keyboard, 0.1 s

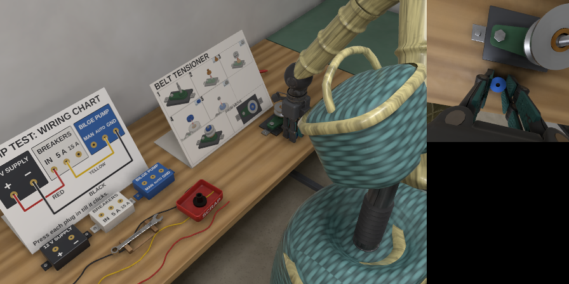R 215 1005 1097, 0 100 0, 75 0 66, 27. Base. Camera 1874, -4 69 73, 100 6 0

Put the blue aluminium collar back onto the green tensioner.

> x27
